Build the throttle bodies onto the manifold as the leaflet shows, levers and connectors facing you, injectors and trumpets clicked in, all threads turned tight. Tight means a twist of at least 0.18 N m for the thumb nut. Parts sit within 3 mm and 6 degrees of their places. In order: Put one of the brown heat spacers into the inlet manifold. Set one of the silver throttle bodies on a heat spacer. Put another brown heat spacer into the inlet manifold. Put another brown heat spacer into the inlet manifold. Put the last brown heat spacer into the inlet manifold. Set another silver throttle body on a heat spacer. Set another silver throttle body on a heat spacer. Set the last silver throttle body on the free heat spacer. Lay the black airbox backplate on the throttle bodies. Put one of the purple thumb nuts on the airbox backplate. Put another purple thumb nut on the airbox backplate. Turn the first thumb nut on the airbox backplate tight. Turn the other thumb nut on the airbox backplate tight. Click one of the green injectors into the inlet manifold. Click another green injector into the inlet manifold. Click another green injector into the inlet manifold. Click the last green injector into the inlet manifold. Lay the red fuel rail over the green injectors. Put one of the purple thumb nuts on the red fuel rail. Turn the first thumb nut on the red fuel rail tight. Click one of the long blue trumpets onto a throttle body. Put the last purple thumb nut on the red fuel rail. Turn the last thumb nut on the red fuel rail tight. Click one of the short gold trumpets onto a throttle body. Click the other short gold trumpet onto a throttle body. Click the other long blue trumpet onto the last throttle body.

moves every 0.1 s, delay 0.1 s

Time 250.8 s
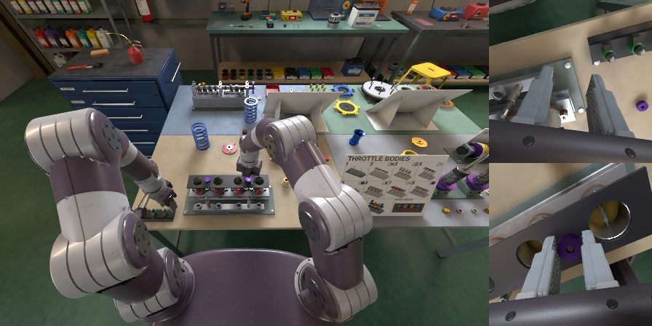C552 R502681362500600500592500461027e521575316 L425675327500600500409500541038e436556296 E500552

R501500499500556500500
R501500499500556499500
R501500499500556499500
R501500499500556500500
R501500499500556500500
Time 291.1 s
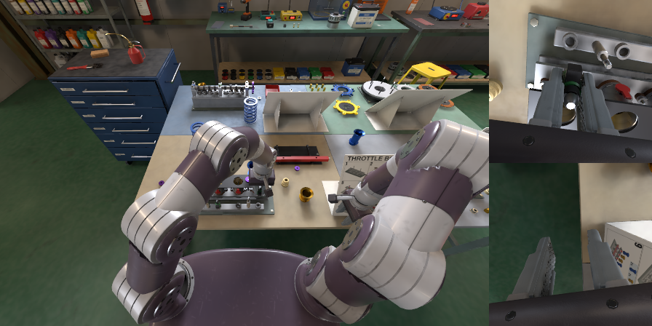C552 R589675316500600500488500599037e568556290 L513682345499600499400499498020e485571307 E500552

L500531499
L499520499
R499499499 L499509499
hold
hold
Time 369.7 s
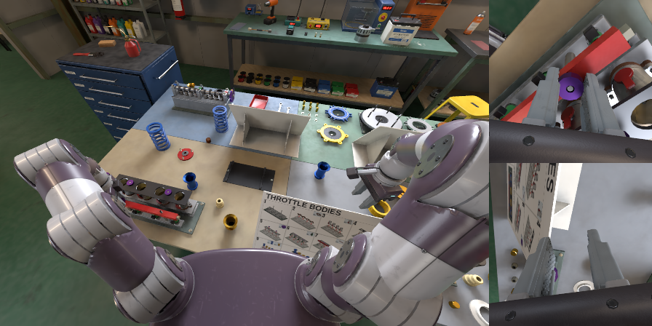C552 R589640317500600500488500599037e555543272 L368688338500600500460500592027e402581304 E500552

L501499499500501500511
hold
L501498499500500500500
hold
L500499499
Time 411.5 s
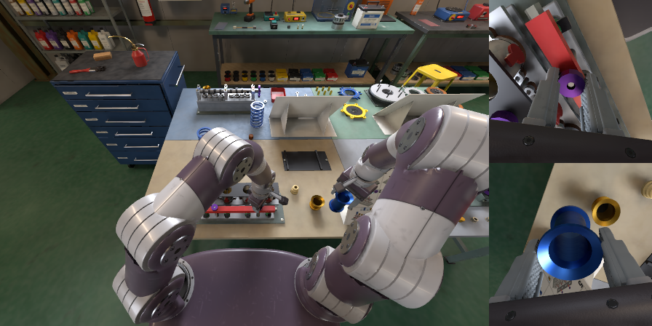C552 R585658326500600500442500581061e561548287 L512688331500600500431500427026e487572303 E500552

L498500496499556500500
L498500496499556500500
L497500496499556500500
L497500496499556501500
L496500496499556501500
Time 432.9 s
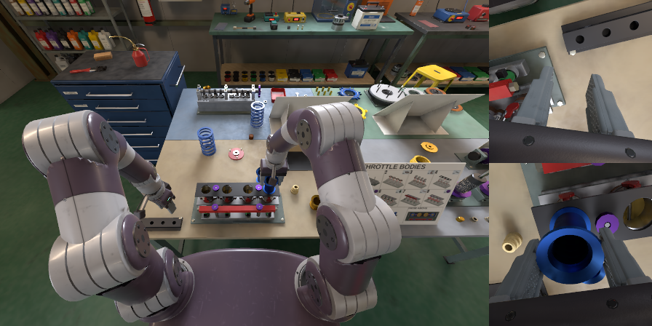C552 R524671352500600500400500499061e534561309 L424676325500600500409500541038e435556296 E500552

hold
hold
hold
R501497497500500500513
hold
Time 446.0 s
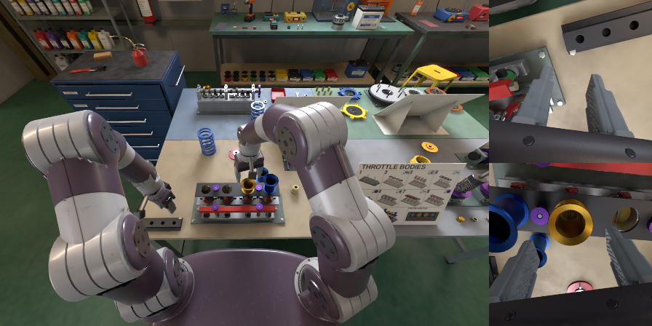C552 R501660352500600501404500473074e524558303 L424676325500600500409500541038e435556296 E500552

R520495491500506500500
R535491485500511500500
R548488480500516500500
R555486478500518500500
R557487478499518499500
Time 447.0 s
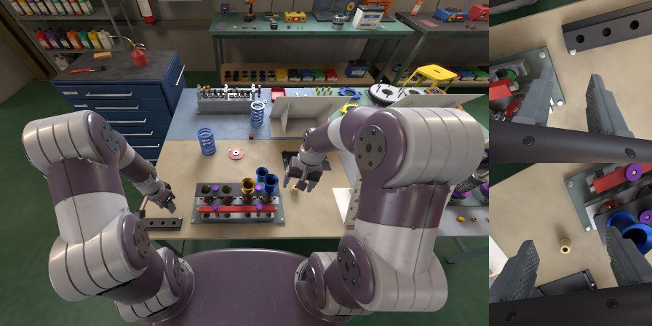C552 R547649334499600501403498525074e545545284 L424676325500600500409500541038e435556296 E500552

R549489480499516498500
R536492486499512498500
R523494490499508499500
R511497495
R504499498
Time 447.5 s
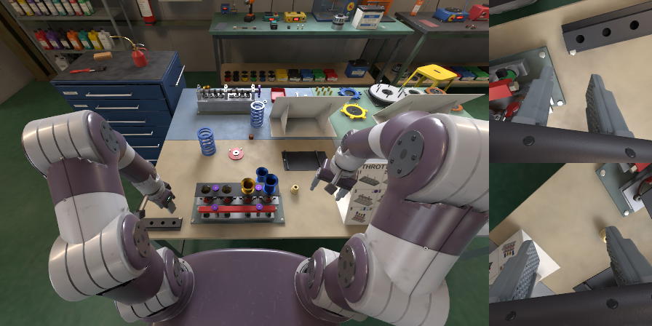C552 R566645326499600500411499546074e550543277 L424676325500600500409500541038e435556296 E500552

hold
R500499499500500499500
hold
hold
B500501500
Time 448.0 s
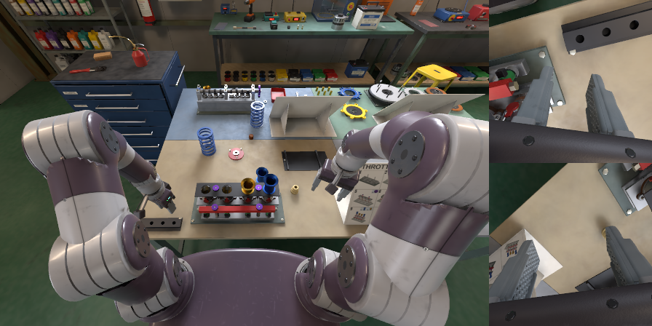C552 R566645326500600500411500546074e550543277 L424676325500600500409500541038e435556296 E500552

B497506500
B493514500
R498499498 L498500498500500500500 B489524500
B485534500
B480543500
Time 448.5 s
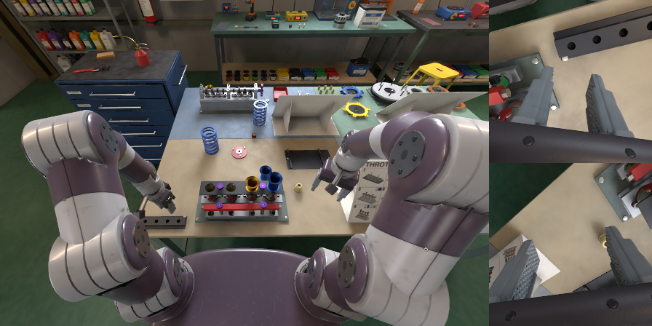C552 R565645326500600500411500546074e549543276 L423676325500600500409500541038e433556295 E500552

B477550501
L499499499 B474556501
B473560500
B471562500
B471561500
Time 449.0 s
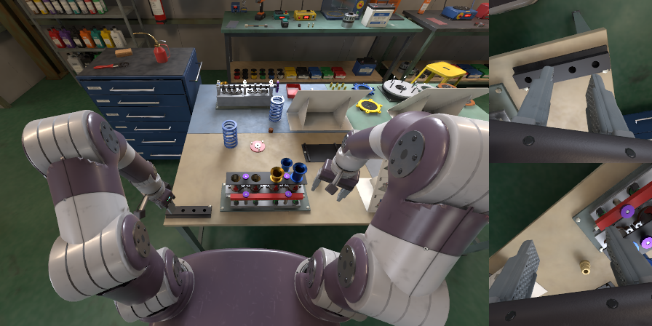C552 R566645326500600500411500546074e553543278 L423676325500600500409500541038e438556297 E500552

B472561501
B474558501
B476552500
B479546500
B482538500
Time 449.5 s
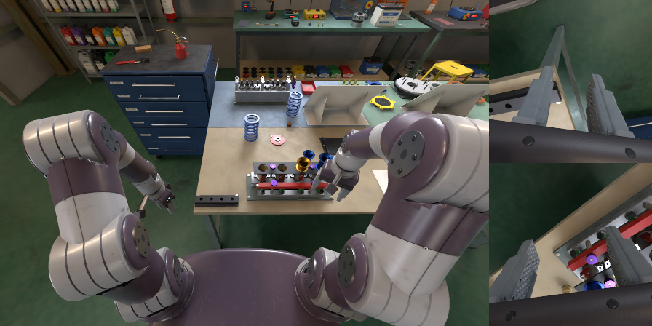C552 R567645326500600500411500546074e551543277 L424676326500600500409500541038e436556296 E500552

B487528500
B492518500
B496509500
B499506500
B502511500
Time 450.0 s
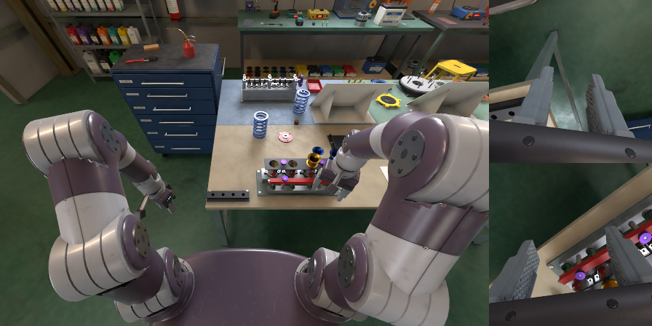C552 R567645326500600500411500546074e551543277 L424676326500600500409500541038e436556296 E500552

B503520500
B504528500
B505537500
B506545500
B506552500
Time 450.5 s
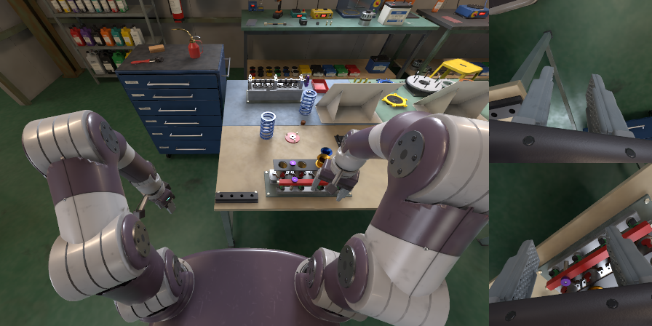C552 R566645326500600500411500546074e549543277 L423676326500600500409500541038e434556296 E500552

B507557499
B508562499
B509567500
B509570500
B509571500
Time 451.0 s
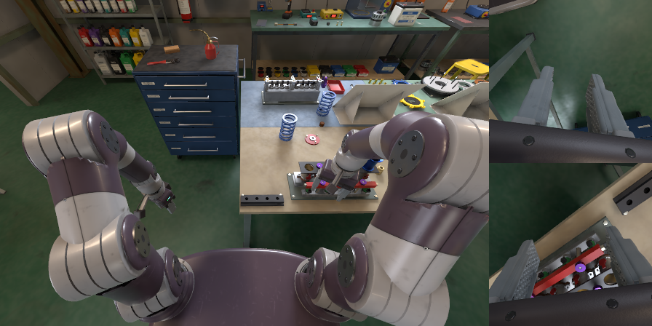C552 R566645326500600500411500546074e553543276 L423676325500600500409500541038e438556295 E500552

B509572499
B509572499
B509570500
B509566500
B508563500
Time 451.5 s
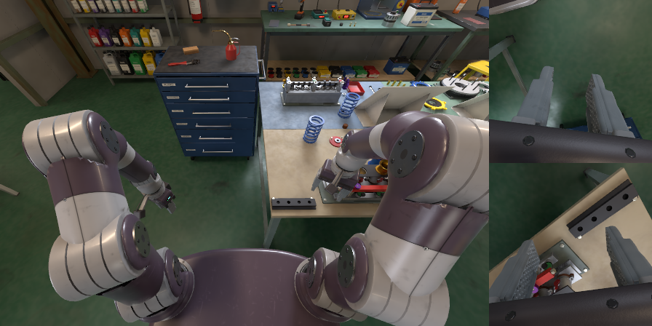C552 R566645326500600500411500546074e551543277 L424676325500600500409500541038e436556296 E500552

B508559499
B507552499
B506545500
B504538500
B504529500
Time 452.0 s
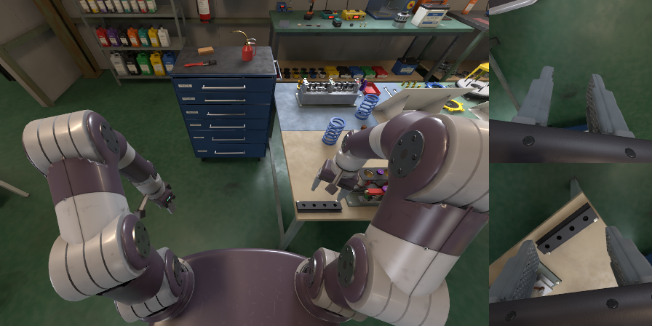C552 R567645326500600500411500546074e553543276 L424676325500600500409500541038e438556295 E500552

B503521500
B502512500
hold
hold
hold
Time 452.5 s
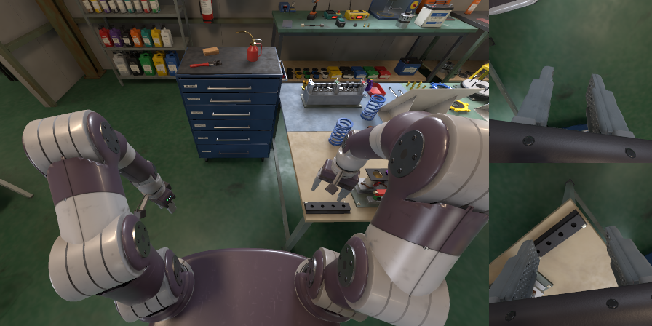C552 R567645326500600500411500546074e551543277 L424676325500600500409500541038e436556296 E500552

hold
hold
hold
B501501500
B503503500
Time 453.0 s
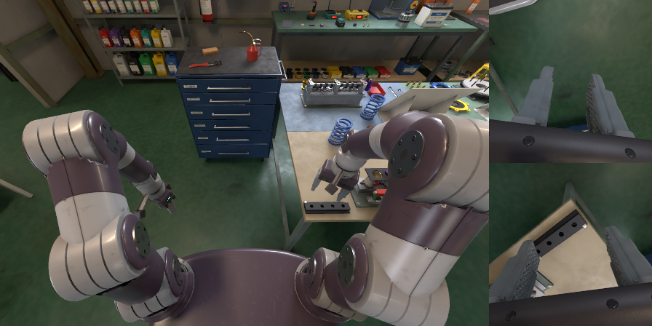C552 R566645326500600500411500546074e550543277 L424676325500600500409500541038e435556296 E500552

B506505500
B509508500
B512510500
B515512499
B518515499
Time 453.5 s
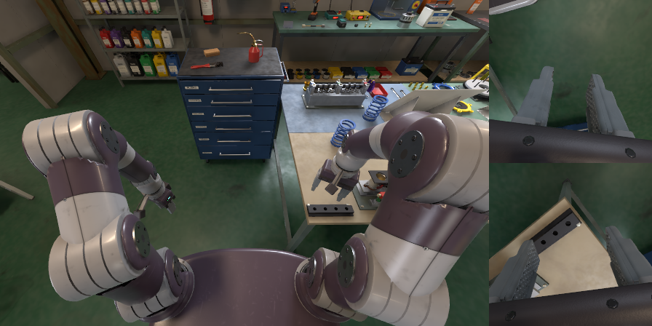C552 R566645326500600500411500546074e550543277 L424676326500600500409500541038e435556296 E500552

B520517500
B522519500
B525522500
B528524499
B531526499
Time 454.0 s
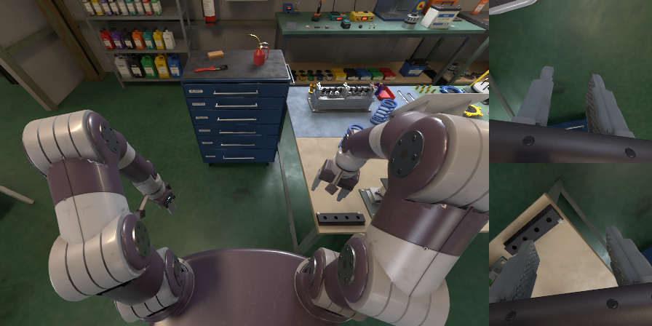C552 R566645326500600500411500546074e551543276 L423676326500600500409500541038e436556295 E500552

B533528499
B535530500
B537532500
B540534499
B542536499
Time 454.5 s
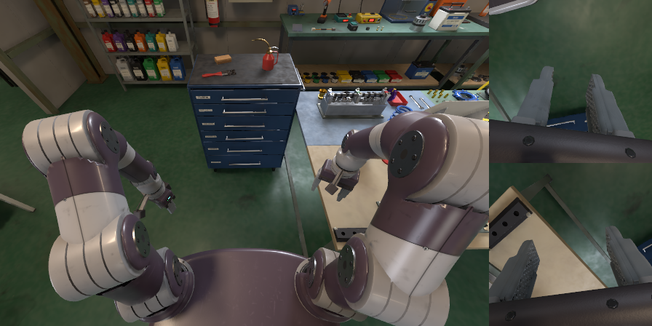C552 R566645326500600500411500546074e552543275 L423676326500600500409500541038e436556294 E500552

B544537499
B546539499
B547541499
B549542499
B550543499
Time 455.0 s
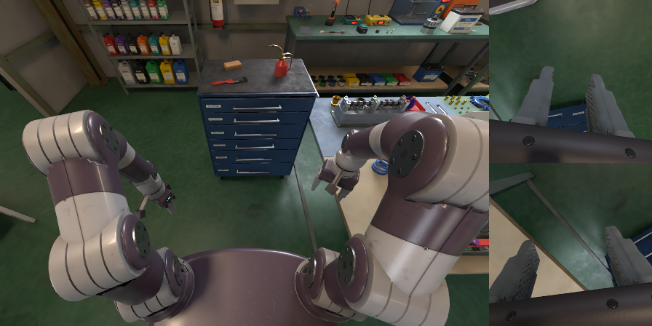C552 R566645326500600500411500546074e552543274 L423676325500600500409500541038e437556293 E500552

B553545499
B553546499
B555547499
B556547499
B557548499
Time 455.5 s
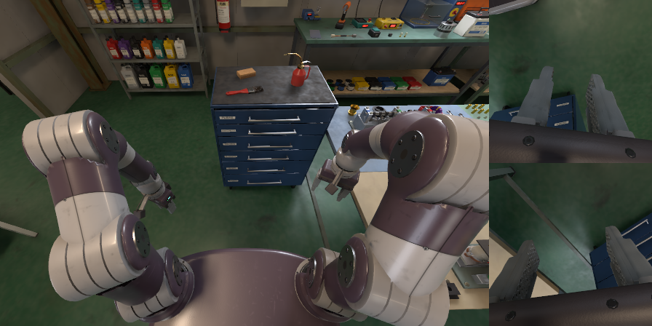C552 R566645326500600500411500546074e550543277 L424676326500600500409500541038e435556296 E500552

B557549499
B558550499
B559550499
B560551499
B560551499
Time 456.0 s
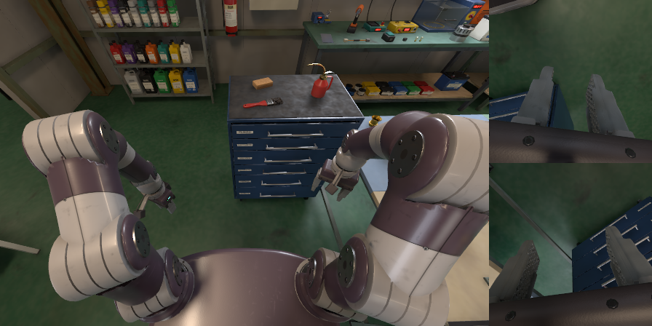C552 R566645326500600500411500546074e553543274 L424676326500600500409500541038e438556293 E500552

B560552499
B560551499
B559551499
B559551499
B559550498
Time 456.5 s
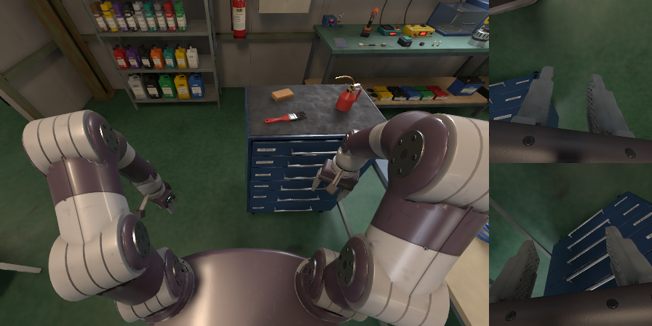C552 R566645326500600500411500546074e553543273 L424676325500600500409500541038e438556293 E500552

B559550498
B558550499
B557549499
B556548499
B556547499
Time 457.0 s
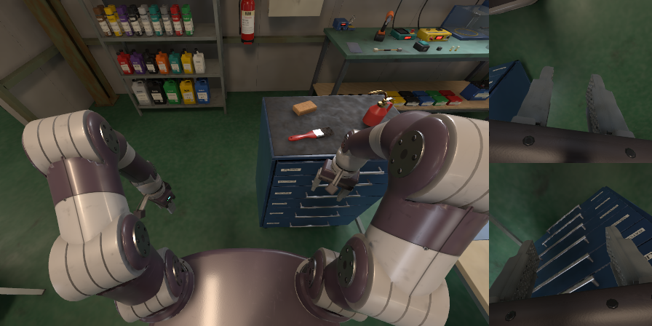C552 R566645326500600500411500546074e550543277 L424676325500600500409500541038e435556296 E500552

B554546499
B553545499
B552544499
B550543499
B548542499
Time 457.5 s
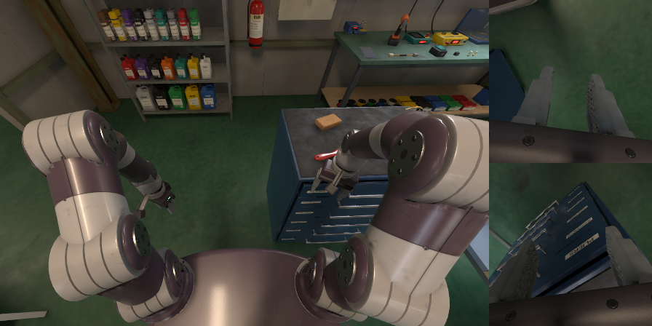C552 R566645326500600500411500546074e550543276 L424676325500600500409500541038e435556295 E500552

B547540499
B545538499
B543536499
B541535500
B539533500
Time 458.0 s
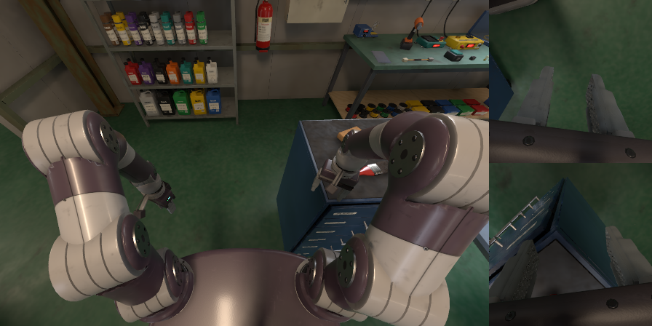C552 R566645326500600500411500546074e552543274 L424676325500600500409500541038e437556293 E500552

B536531499
B534529499
B532527499
B529525500
B526523500
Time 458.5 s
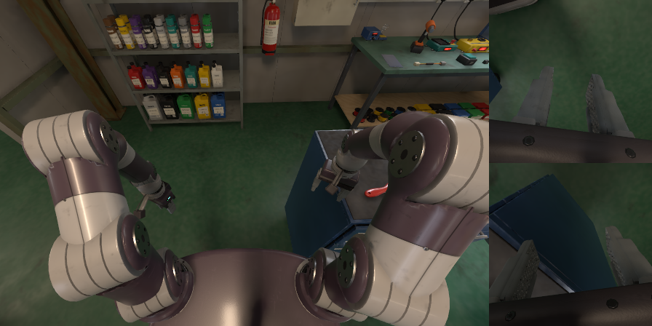C552 R566645326500600500411500546074e552543275 L424676325500600500409500541038e437556294 E500552

B524521499
B522519499
B519516500
B516513500
B513511500
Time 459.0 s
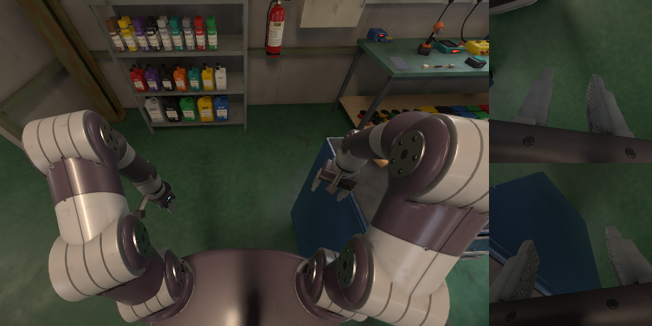C552 R566645326500600500411500546074e551543275 L424676325500600500409500541038e436556294 E500552

B511509500
B508507500
B505505500
hold
B503501498
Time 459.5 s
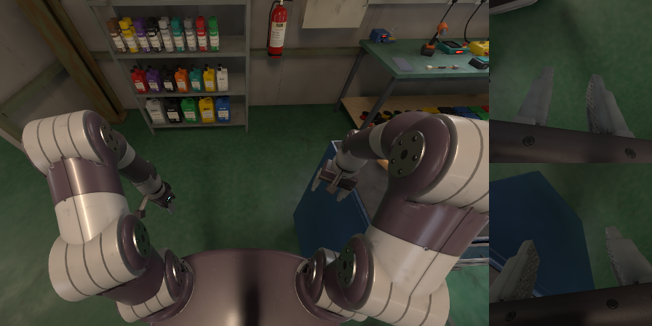C552 R566645326500600500411500546074e551543276 L424676325500600500409500541038e435556295 E500552

B506503495
B512505492
B517508489
B522510486
B527512482
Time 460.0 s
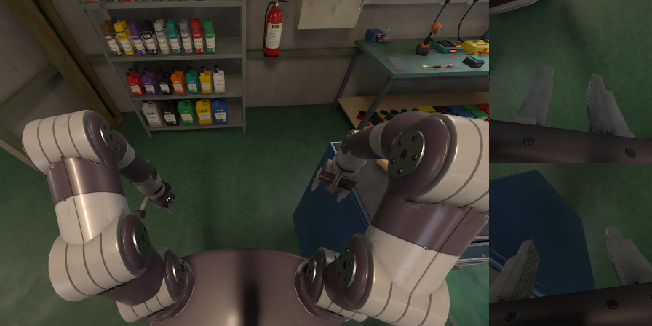C552 R566645326500600500411500546074e550543276 L423676326500600500409500541038e435556295 E500552

B533514478
B537516475
B542518473
B546520470
B550522467
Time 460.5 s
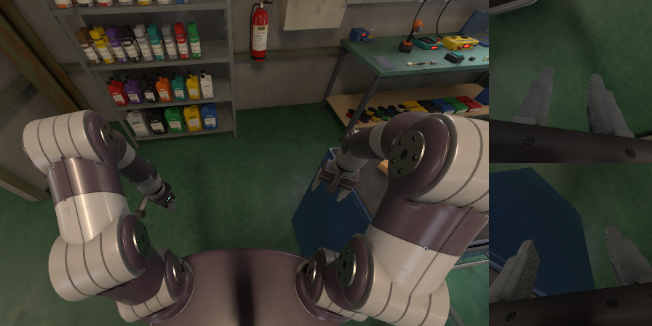C552 R566645327500600500411500546074e551543275 L423676326500600500409500541038e435556293 E500552

B553523465
B557524463
B561525461
B563526459
B564527458
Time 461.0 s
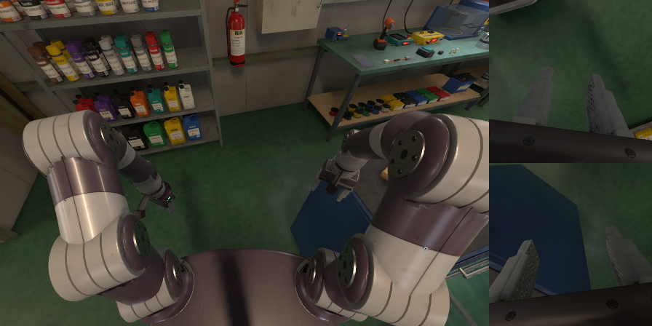C552 R566645326500600500411500546074e551543275 L424676326500600500409500541038e436556292 E500552

B566528456
B568528455
B570529455
B571529454
B571529454
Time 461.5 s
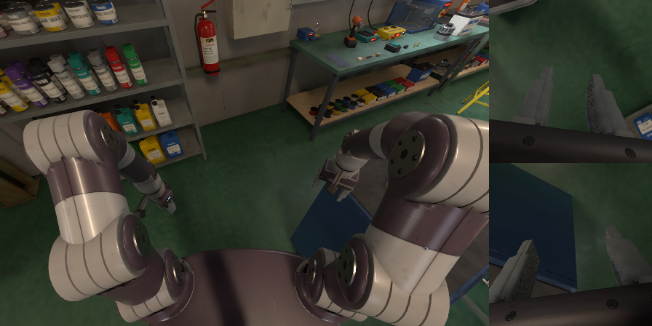C552 R566645326500600500411500546074e552543274 L424676326500600500409500541038e436556292 E500552

B571529454
B570529454
B569529455
B568529456
B566528457
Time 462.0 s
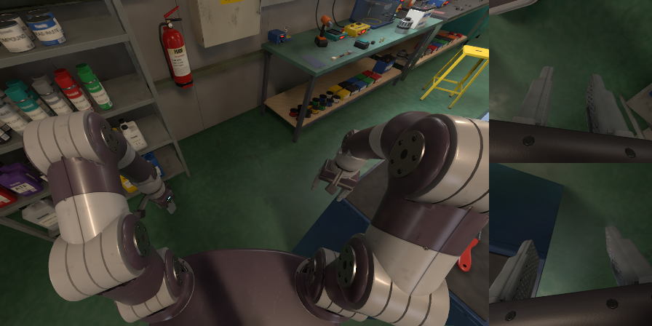C552 R566645326500600500411500546074e552543274 L424676325500600500409500541038e436556291 E500552

B564526458
B561525460
B558525462
B555523464
B551522467
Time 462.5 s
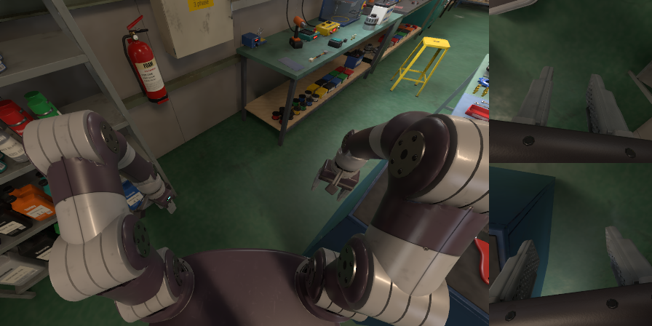C552 R566645326500600500411500546074e551543274 L424676325500600500409500541038e436556292 E500552

B548520469
B543519472
B539517474
B534515477
B529513481
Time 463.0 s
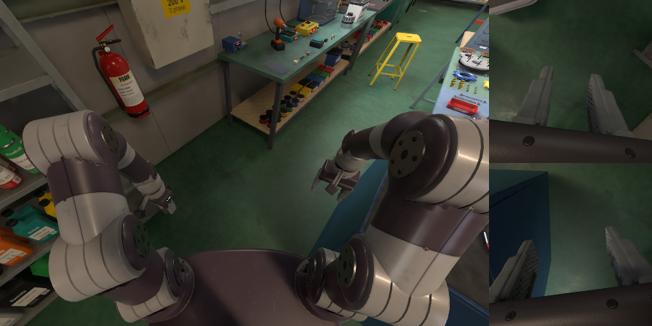C552 R566645326500600500411500546074e551543275 L424676325500600500409500541038e436556293 E500552

B524511484
B519508487
B514506491
B509504494
hold
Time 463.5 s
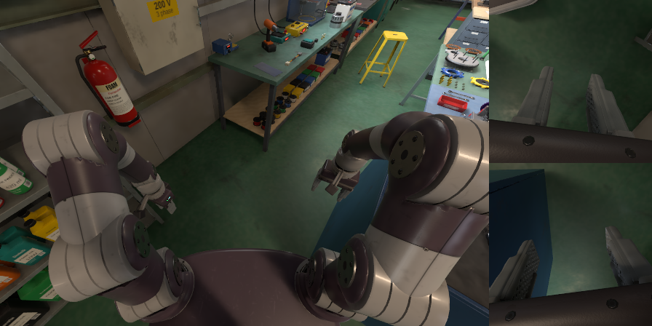C552 R566645326500600500411500546074e551543275 L424676325500600500409500541038e435556294 E500552

hold
hold
hold
hold
hold
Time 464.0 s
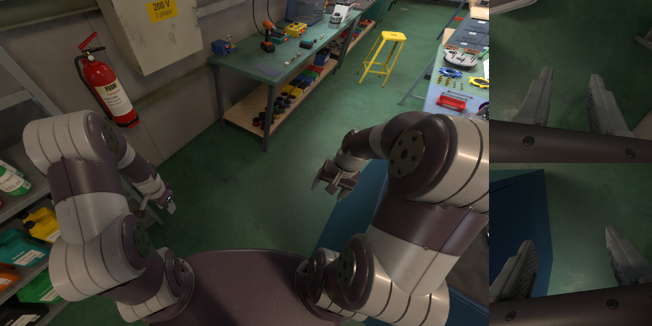C552 R566645326500600500411500546074e550543277 L424676326500600500409500541038e435556296 E500552

hold
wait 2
B502500499
B506500497
B510499496
B514499494
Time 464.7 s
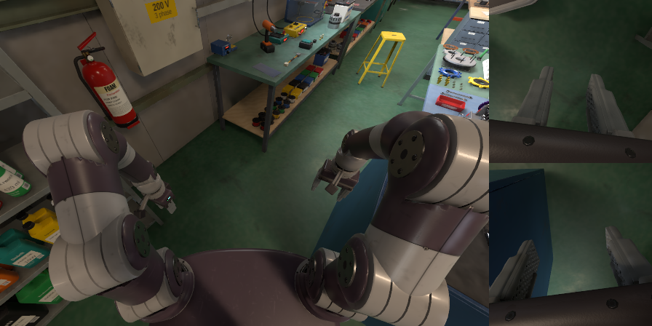C552 R566645327500600500411500546074e550543277 L424676326500600500409500541038e435556297 E500552

B519499492
B523499490
B527498488
B531498486
B535498485
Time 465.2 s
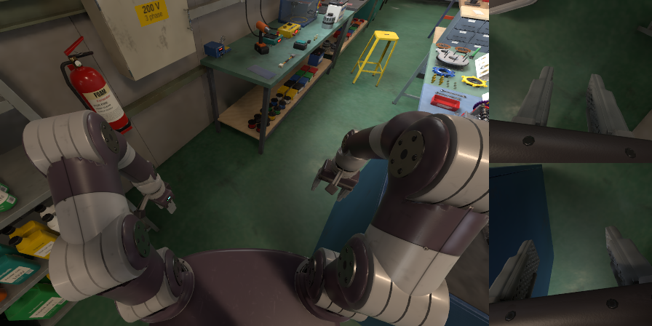C552 R566645326500600500411500546074e550543277 L424676326500600500409500541038e435556296 E500552

B539498483
B542497481
B546497480
B550497479
B553497477
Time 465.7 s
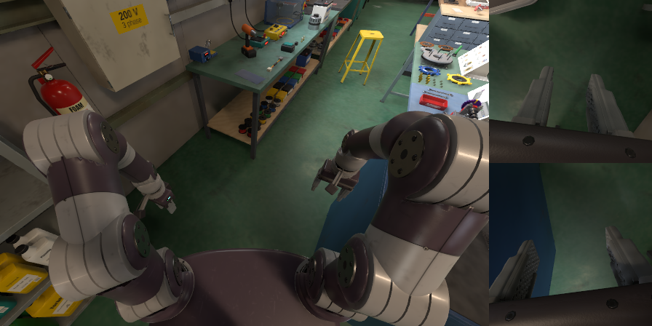C552 R566645326500600500411500546074e550543277 L424676326500600500409500541038e435556296 E500552

B556496475
B558496474
B561495473
B564495472
B566495471
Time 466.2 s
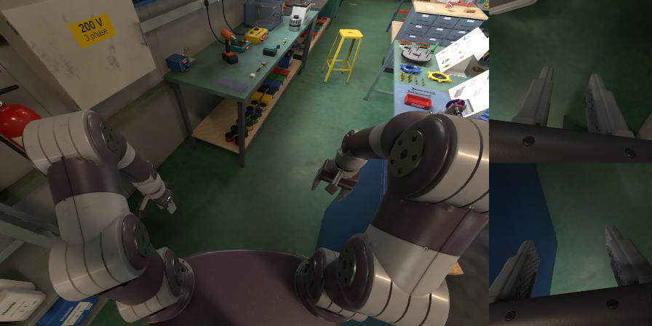C552 R566645326500600500411500546074e551543277 L424676326500600500409500541038e435556296 E500552

B568495470
B570495470
B572495469
B573494468
B574494467
